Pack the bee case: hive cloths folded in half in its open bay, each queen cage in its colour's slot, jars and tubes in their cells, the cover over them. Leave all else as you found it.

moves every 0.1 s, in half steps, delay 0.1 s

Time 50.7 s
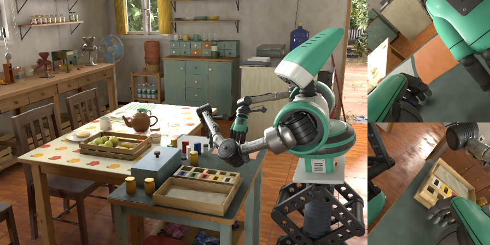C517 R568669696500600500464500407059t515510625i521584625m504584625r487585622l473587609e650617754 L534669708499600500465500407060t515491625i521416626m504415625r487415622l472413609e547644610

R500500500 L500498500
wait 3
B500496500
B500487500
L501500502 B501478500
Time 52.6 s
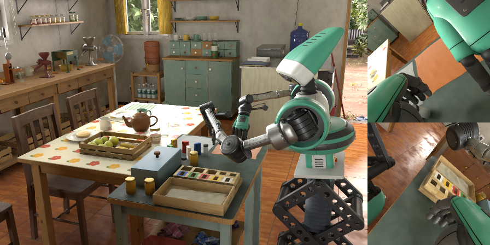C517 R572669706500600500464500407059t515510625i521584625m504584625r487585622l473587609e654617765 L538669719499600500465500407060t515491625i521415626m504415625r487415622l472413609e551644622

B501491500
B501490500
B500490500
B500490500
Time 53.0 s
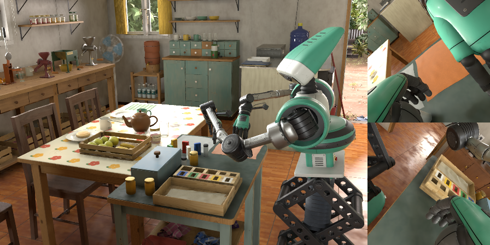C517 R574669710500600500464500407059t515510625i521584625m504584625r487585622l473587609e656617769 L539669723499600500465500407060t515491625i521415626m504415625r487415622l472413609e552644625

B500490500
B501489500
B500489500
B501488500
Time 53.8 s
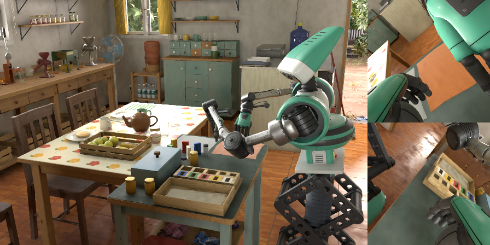C517 R577669719500600500464500407059t515510625i521584625m504584625r487585622l473587609e659617777 L543669731499600500464500407060t515491625i521415626m504415625r487415622l472413609e556644634

B501489500
B500490500
B500490500
B500491500
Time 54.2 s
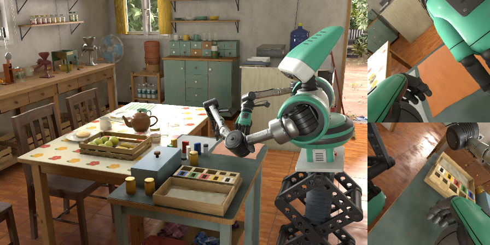C517 R578669723500600500464500407059t515510625i521584625m504584625r487585622l473587609e661617781 L544669735499600500464500407060t515491625i521415626m504415625r487415622l472413609e557644638

B501491500
B500492500
B500493500
B500494500
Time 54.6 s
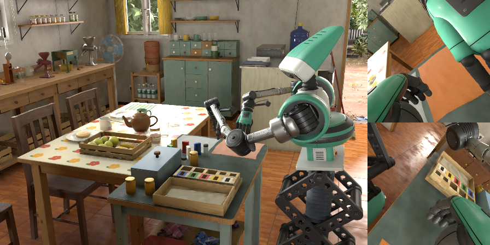C517 R580669726500600500464500407059t515510625i521584625m504584625r487585622l473587609e662617784 L545669739499600500464500407060t515491625i521415626m504415625r487415622l472413609e558644641

B501495500
B500496500
B500497500
B500497500
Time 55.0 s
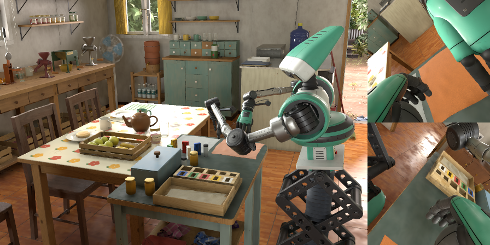C517 R580669728500600500464500407059t515510625i521584625m504584625r487585622l473587609e662617786 L546669740499600500464500407060t515491625i521415626m504415625r487415622l472413609e559644643

hold
hold
hold
hold
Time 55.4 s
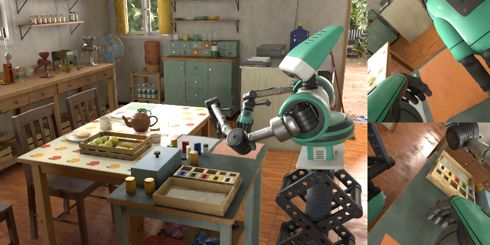C517 R581669729500600500464500407059t515510625i521584625m504584625r487585622l473587609e663617786 L546669741499600500464500407060t515491625i521415626m504415625r487415622l472413609e559644643

hold
hold
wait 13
B500500498
B500502487
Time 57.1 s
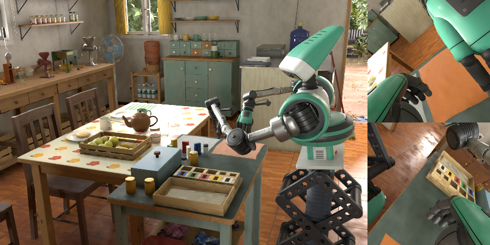C517 R581669728500600500464500407059t515510625i521584625m504584625r487585622l473587609e663617786 L546669741499600500464500407060t515491625i521415626m504415625r487415622l472413609e559644643

B499506469
B499509451
B499511440
B499511436
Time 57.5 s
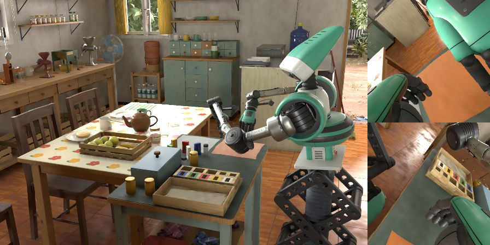C517 R587669732500600500455500411059t515510625i521584625m504584625r487585622l473587609e677617781 L554669748499600500455500411060t515491625i521415626m504415625r487415622l472413609e557644651

B499510439
B499508450
B499506466
hold
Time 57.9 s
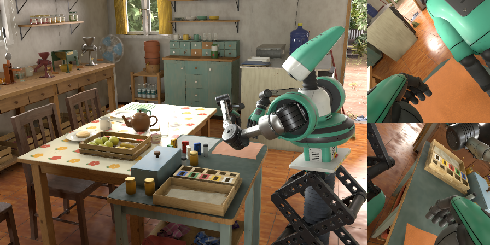C517 R599669737500600500441500419059t515510625i521584625m504584625r487585622l473587609e694617771 L569669758499600500442500419060t515491625i521415626m504415625r487415622l472413609e556644661

hold
hold
hold
hold
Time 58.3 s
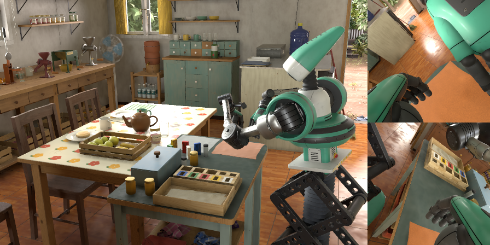C517 R600669737500600500440500420059t515510625i521584625m504584625r487585622l473587609e694617771 L570669759499600500441500420060t515491625i521415626m504415625r487415622l472413609e556644661

hold
R494508512500494500500 L493508508500494500500
R486520527500488500500 L482520518500490500500e497492504
R483528537500486500500 L476528525500486500500e494484505
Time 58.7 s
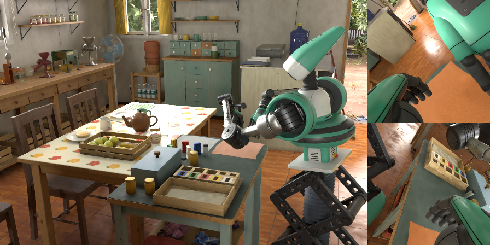C517 R599670739499600500442500418059t515510625i521584625m504584625r487585622l473587609e692618772 L569670760499600500443500418060t515491625i521415626m504415625r487415622l472413609e556643662

R482530540500484500500 L474530528500484500500e492480506
R482530542500482500500 L474530528500482500500e495480509
R482530542500482500500 L474530528502482499500e498480510
R480528541502484499500 L475530527502482499500e498480510
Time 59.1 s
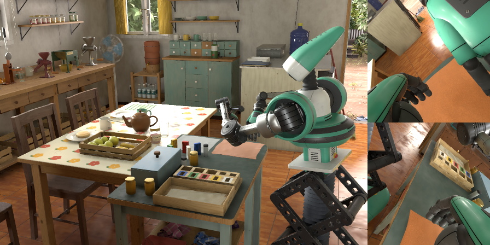C517 R595676747500600500453499412059t515510625i521584625m504584625r487585622l473587609e686622773 L564676765499600499452499412060t515491625i521415626m504415625r487415622l472413609e555639663

R480528541502484499500 L475530527500484500500e502480514
R483526537500484500500 L476528525500486500500e506482517
R485522534500486500500 L477522522502486499500e507482514
R492514520 L487512515e504488509
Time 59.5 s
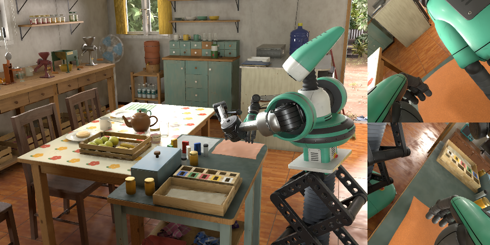C517 R592682756500600499463499407059t515510625i521584625m504584625r487585622l473587609e679625773 L558682771500600500462500407060t515491625i521415626m504415625r487415622l472413609e556635667

L495506504
R500500500
hold
hold
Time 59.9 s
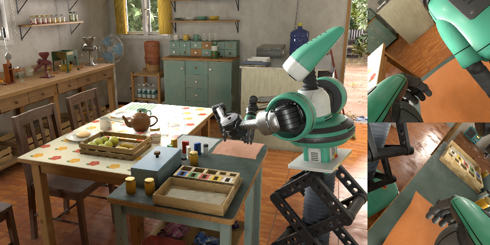C517 R591684757500600500465500406059t515510625i521584625m504584625r487585622l473587609e678625773 L557684772500600500465500406060t515491625i521415626m504415625r487415622l472413609e556634667

hold
R500508500 L502508499
R500516500 L502516499
R500524500 L500524500e502498504
R500526500 L501526502e502494504
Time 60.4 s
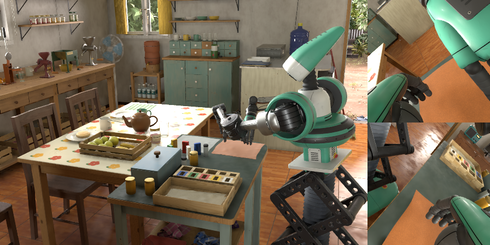C517 R591686758500600500465500406059t515510625i521584625m504584625r487585622l473587609e677626773 L557686772500600500465500406060t515491625i521415626m504415625r487415622l472413609e556635667

R502528499 L500526500e502500504
R502526499 L502526499e504502505
R501526502 L500526500e506502504
R501526502 L501524502e507500505
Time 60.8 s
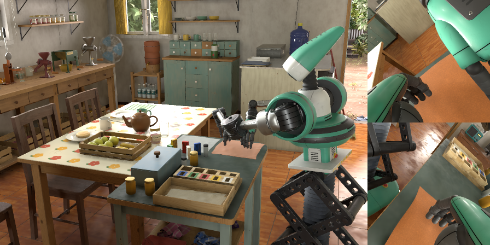C517 R591691758500600500465500406059t515510625i521584625m504584625r487585622l473587609e677628773 L557692772500600500465500406060t515491625i521415626m504415625r487415622l472413609e557635668

R501526502 L503526501e507502505
R500520500 L503520501e504502505
L500512500
R500504500
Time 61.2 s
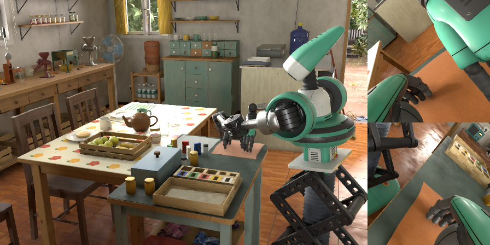C517 R591696758500600500465500406059t515510625i521584625m504584625r487585622l473587609e676629773 L558696773500600501465500406061t515491625i521415626m504416625r487415622l472413609e558635669

R500502500
Rm500501500
Rt501499500
Ri500501500
R500504500t501502500i500497500m500498501r500497500l500497500 Lt500498500i500502500m500503500r500503500l501505500
Rt500504500i500495500m500495501r500495500l500495500 Lt500495500i500504500m500505500r500505500l501507500
Rm500495500l500495500 Ll500507500
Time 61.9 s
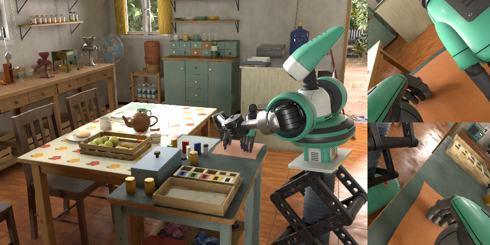C517 R591696758500600500465500406059t515509625i521583625m504583625r487583622l473585609e676629773 L558696773500600501465500406060t515491625i521416626m504416625r487417622l473416609e559635669

Rt500504500i500495500m500495500r500495500l500495500 Li500505500m500505500r500505500l500506500
Rt500504500i500495500m500495500r500495500l500495500 Li500505500m500505500r500505500l500506500
Ri500495500m500495500r500495500l500495500 Li500505500m500505500r500505500l500507500
Rt500504500i500495500m500495500r500495500l500495500 Lt500501500i500505500m500505500r500505500l500506500
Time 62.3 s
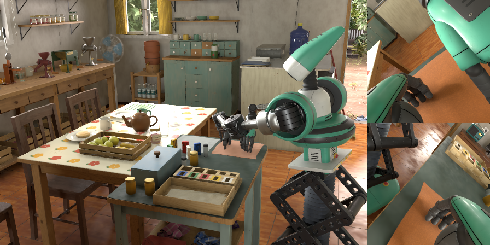C517 R591696757500600500465500406052t515513625i521578626m504582626r487577622l473578609e676629773 L558696772500600501465500406054t515490625i521422626m504420625r487423622l473424609e558635669

Rt500505500i500495500m500499500r500494500l500495500 Lt500501500i500506500m500505500r500505500l500506500
Ri500494500r500494500l500495500 Li500506500m500505500r500505500l500505500
Rt500505500i500494500r500494500l500495500 Li500506500m500505500r500505500l500505500
Rt500505500i500493500r500494500l500495500 Li500507500m500506500r500505500l500505500
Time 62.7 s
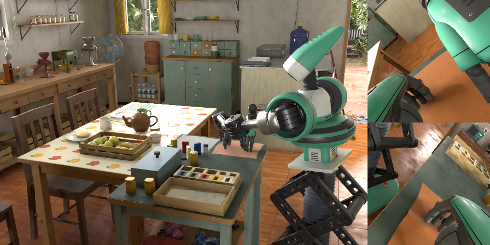C517 R591696758500600500465500406048t515515625i521575626m504581626r487570622l472572609e676629773 L558696773500600501465501407051t515491625i521426626m504424626r487429622l472431609e559635669

Rt500506500i500498500r500494500l500495500 Li500508500m500506500r500505500l500504500
Rt500506500i500498499r500494500l500495500 Li500506499m500506500r500505500l500504500
Rt500507500m500501500r500494500l500495500 Li500504499m500506500r500505500l500504500
Rt500507499r500494500l500495500 Lm500506500r500505500l500504500
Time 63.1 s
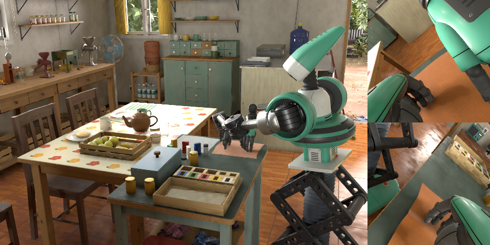C517 R591696758500600500465500406044t515519625i521575626m504581626r487563622l472566609e676629773 L558696773500600501465501406046t515491625i521428626m504431626r487435622l472437609e559635669

Rt500507500r500494500l500495500 Lm500506500r500505500l500504500
Rt500508499r500494500l500495500 Lt501491499i500504499m500503499r500501500l500497500
Rt501510498i500496499m500497499r500514500l500512500 Lt502476497i499511497m501507497
Rt502524493i500488498m500492499r500514499l500513500 Lt503463491i499519494m501511495r500499500l500498500
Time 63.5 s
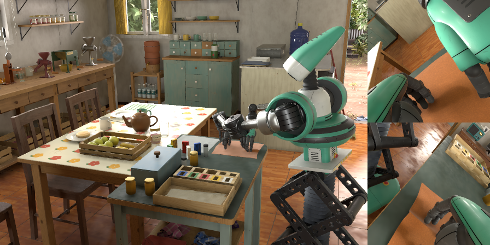C517 R591696758500600500465500406041t515522625i521573625m504582625r487556622l472560609e676629773 L558696773500600501464501407039t515487624i521433625m504433626r487440622l472439609e558635669

Rt504535487i500482496m500488498 Lt503463489i499520494m501513496r500502500l500502500
Rt504531486i499483495m500489498l501503500 Lt502472490i500515496m500510498r500505500l500505500
Rt502519491i499487496m500490498r500498500l500497500 Lt501486495i500510497m500508499r500507500l500507500
Rt501513495i499488496m500493499r500496500l500495500 Lt498513507i500494504m499496504r500504500l501503500
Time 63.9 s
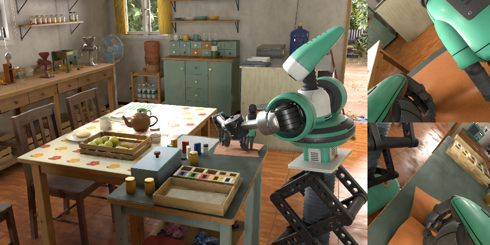C517 R591697758500600500465500406002t517550616i521561623m504571623r487570621l472573609e676629773 L557697772500600500465500406000t516456618i521447622m505447622r487442622l472440609e558635669

Rt502512495i500487496 Lt499510507i500497503m500498504r500506500l501505500
Rt502513494i500485496m500496500r500496500l500496500 Lt499507505i500498503m500500503r500506500l500505500
Rt502514493i500484495m500496500r500496500l500496500 Lt500498501i500501501m500503501r500506500
Ri499483495 Lt500496500i500504500m500504500r500505499l500505500
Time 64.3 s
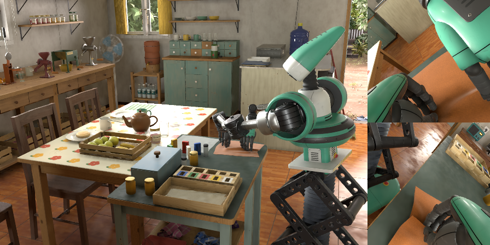C517 R591696758500600500465500406000t517551617i521562624m504565623r487565621l472567609e676629773 L558696772500600501465501407002t515463624i521446625m504447625r487449622l472447609e558635669

R500500500t502515492i499483494m500497499r500497500l500497500 L500500500t500495500i500505500m500505500l501504500
Rt502515492i499482494 Lt500495500m500505500
Rt502516491i499481493m500498499r500498500l500498500 Lt500496500i500505499m500505500
Rm500498500r500498500l501498500 Lt500494500
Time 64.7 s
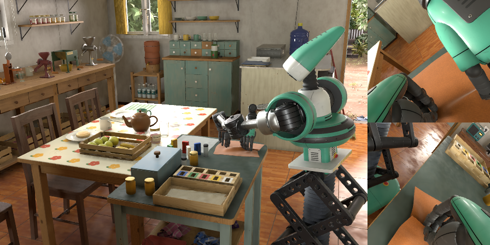C517 R591696758500600500465500406000t517552618i521562625m504562622r487562621l472564609e676629773 L558696773500600501464501407000t515460625i521449626m504451626r487453621l473451609e558635669

Rt502516491 Lt500494500
Ri499480493 Lt500493499
Rt503517491m501498500r500499500l500499500 Lt502485494i499509497m500505497
R498500501 L499500498t502480492i498512495m501506496
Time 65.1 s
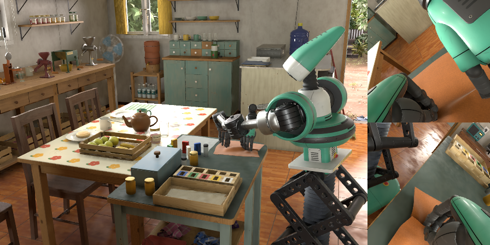C517 R591696758500600500465500406000t516552618i520561625m504561622r487560621l473562609e676629773 L558695773500600501464501407000t515459626i522450626m504452626r487453621l473451609e558635669

R500492504t503518490i500479492m500497499r500498500l500498500 L499488498t502487494i498507497m500502497r500497501l499497500
R501484506t503519490 L499476498t501495498i499502499m500499499r500496500l500496500e485480496
R503478505r500498500 L499474498t501506500i500496499m500491500r500489501l500492500e483476497
R504480503m500496499l500499500 L501480497t501503500i500498499m500495500r500496500l500495500e488480497
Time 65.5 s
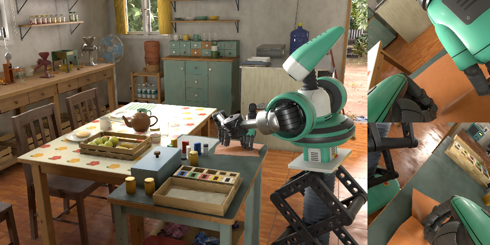C517 R591694759500600500465500406000t516553618i523560626m504561623r487558621l473560609e677628773 L557693772500600501465500406000t514457624i521448626m504451625r487450621l473448609e556632668

R502486504i497479492l500499500 L501488497t501508500i500493500m500492500r500492500l500493500
R500488504r500499500 L500492500t500502500i500497500m500498500r500499500l500497500
R501490502t503518489m501495498l500499500 L500496500t500507500i500493500m500493500r500493500l500492500
R503492501i496479491r500498500l500499500 L500496500t500503500i500497500m500497500r500497500l500497500
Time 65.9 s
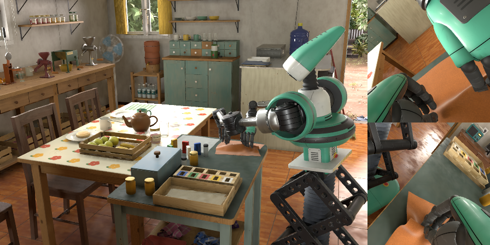C517 R591691759500600500465500406000t516554619i524560626m504560623r487557621l473559609e677627773 L557690772500600501465500406005t515463624i521443625m504443625r487443622l473441609e555631668

R502492499t503519489 L499494498t500508500i500492500m500492500r500492500l500492500
R500492500i497478491l500499500 Lt500503500i500498500m500498500r500498500l500498500
R500492500 L499496498t500507500i500493500m500493500r500493500l500493500
R501494502 Lt500502500i500498500m500498500r500498500l500498500
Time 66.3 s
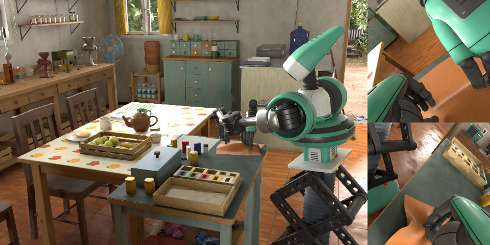C517 R591690760500600500465500406000t514554619i519560626m504560623r487556621l472558609e677627773 L557690772500600501465501406017t515469624i521437625m504437625r487437622l472435609e555630667

Lt500507500i500492500m500493500r500493500l500493500
R500496500 L502498499t500502500i500498500m500498500r500498500l500498500
R500496500 Lt500507500i500493500m500493500r500493500l500493500
R500496500 Lt500502500i500498500m500498500r500498500l500498500
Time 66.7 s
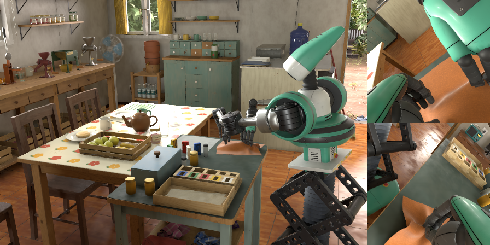C517 R592689760500600500465500406000t514554619i519560626m504560623r487556621l472558609e678627773 L557689772500600501465501406028t515474624i521432625m504432625r487431622l472429609e554630667

L500498500t500508500i500493500m500493500r500493500l500493500
R500498500 Lt500511500i500490500m500490500r501490500l501492500
Lt500514500i500486500m500486500r501487500l501488500
Li500490500r500490500
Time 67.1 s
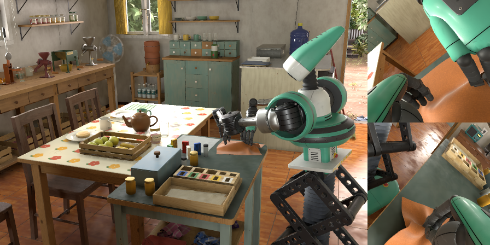C517 R592688760500600500465500406000t514554619i519560626m504560623r487556621l472558609e678626773 L557689772500600501465500406046t515484624i521422625m504422625r487422622l473421609e554630667

hold
Ll500498500
Ll499498500
Lt500502500i500498500m500498500r500498500l499497500
Lt500503500i500497500m500497500r500497500l500499500
hold
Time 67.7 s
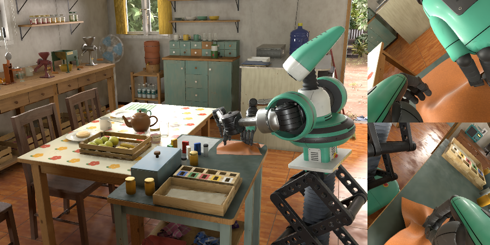C517 R592688760500600500465500406000t514554619i519560626m504560623r487556621l472558609e678626773 L557689772500600501465500406063t515492624i521414625m504414625r487413622l472411609e554630667

Ll501499500
Ll500499500
Ll500499500
Ll500499500
hold
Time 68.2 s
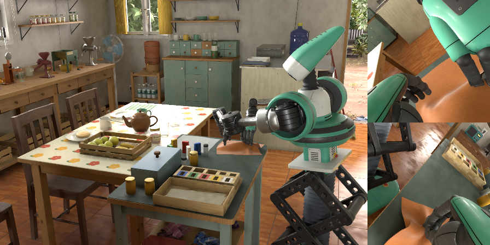C517 R592688760500600500465500406000t514554619i519560626m504560623r487556621l472558609e678626773 L557689772500600501465500406067t515494624i521412625m504412625r487411622l473410609e554630667

hold
L502510499
L503520501
L504526503
L502522504
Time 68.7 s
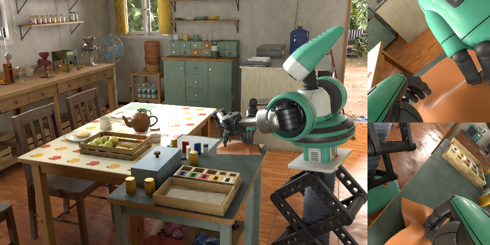C517 R592688760500600500465500406000t514554619i519560626m504560623r487556621l472558609e678626773 L558692772500600500464500407067t515494624i521412625m504412625r487411622l473410609e556632668

L504518503
L503514501
L503510501
L500508500
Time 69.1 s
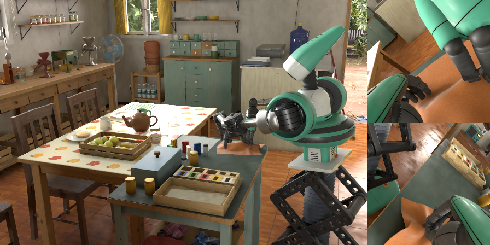C517 R592688760500600500465500406000t514554619i519560626m504560623r487556621l472558609e678626773 L558696773500600501464500407067t515494624i521412625m504412625r487411622l473410609e558633669

hold
R500498500
Lt500497500i500503500m500503500r500502500l500502500
Lt500495500i500506500m500505500r500504500l500504500
Lr500504500l500503500
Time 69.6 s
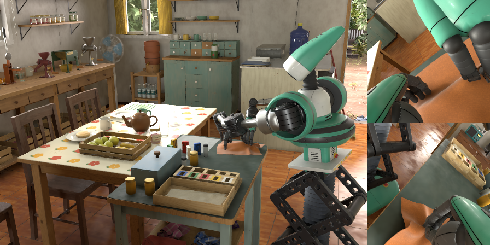C517 R592688760500600500465500406000t514554619i519560626m504560623r487556621l472558609e678626773 L558696773500600501465500406067t515495624i521413625m504412625r487412622l473413610e558633669

Li500505500r500505500l499500499
Lt500495500i500505500m500505500r500505500l499497498
Lt501495500i500505500r500505500l499497498
Lt501495500i500505500m500505500r500505500l499492498
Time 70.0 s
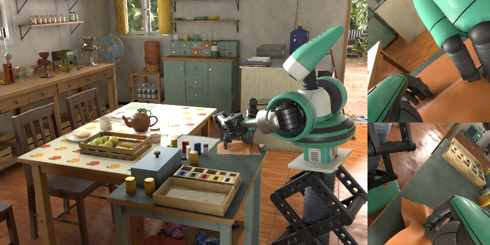C517 R592688760500600500465500406000t514554619i519560626m504560623r487556621l472558609e678626773 L558696773500600501464501407060t514493624i521420625m504415625r487418622l473418611e558633669

Lt500494500i500505500m500505500r500505500
Li500505500r500505500
Lt500494500i500505500m500505500r500506500
Li500505500m501505500r500506500
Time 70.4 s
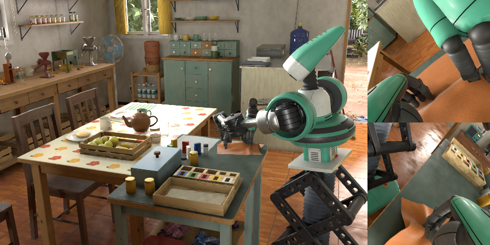C517 R592688760500600500465500406000t514554619i519560626m504560623r487556621l472558609e678626773 L558696773500600501464501407053t515489624i521425625m503418625r487424622l472410609e558633669

Lt500495500i500505500m501505500r500506500
Lt500495500i500505500m500505500r500506500
Lt500495500i500506500m500505500r500506500
Lt500495500i500507500m500505500r500506500
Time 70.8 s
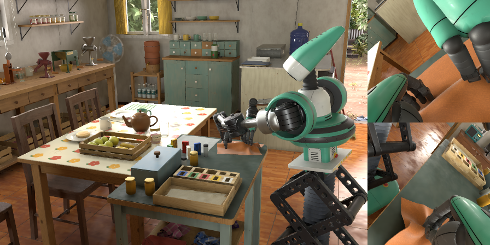C517 R592688760500600500465500406000t514554619i519560626m504560623r487556621l472558609e678626773 L559696773500600501465501407045t515486624i521427626m504424625r487432622l472410609e558633669

Lt500495500i500502499m500505500r500506500
Lt500495500m500505500r500506500
Lt500495500m500505500r500506500
Lm500505500r500506500
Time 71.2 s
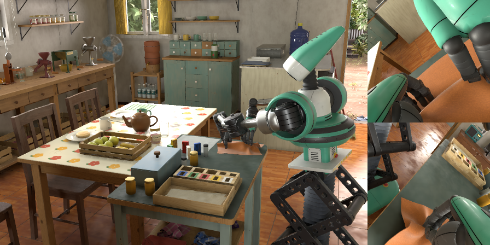C517 R592688760500600500465500406000t514554619i519560626m504560623r487556621l472558609e678626773 L558696773500600501465501406037t515481624i521429625m504430625r487439622l472410609e558633669

R500500500 Lt500495500i500499500m500505500r500506499
Lt500495500m500505500r500506499
Lt500494500m500505500r500506500
Lt500493500m500505500r500505500
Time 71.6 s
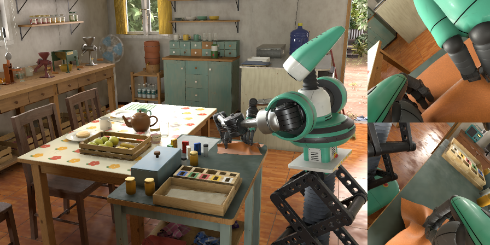C517 R592688760500600500465500406000t514554619i519560626m504560623r487556621l472558609e678626773 L558696773500600500465500406033t515480625i521428625m504436625r487446621l472410609e558633669

Lt500498499m500505500r500505500
Lm500505500r500505500
Li500499500m500505500r500503500
Lm500505500
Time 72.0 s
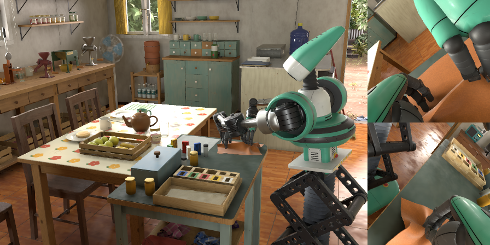C517 R592688760500600500465500406000t514554619i519560626m504560623r487556621l472558609e678626773 L558696773500600501464500407029t515479624i521428625m504441625r487452622l472410609e558633669

Lm500505500
Lm500501499r500498500
Lt501486498i499507499m500504498r500487500
Lt502473492i499514497m500507496r500488500l500501500
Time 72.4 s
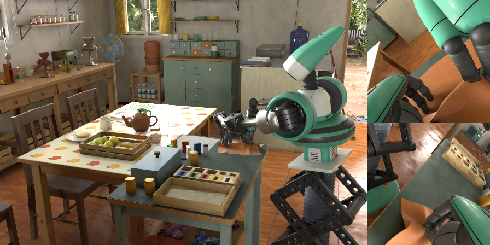C517 R592688760500600500465500406000t514554619i519560626m504560623r487556621l472558609e678626773 L558696773500600501464501407026t515477624i521428625m504444625r487450622l472410609e558633669

Lt504464486i499519495m501510495
Lt503472488i500515496m501509497r500499500l501502501
Lt502483492i500510497m501509497r500503500l501503501
Lt501485494m500510497
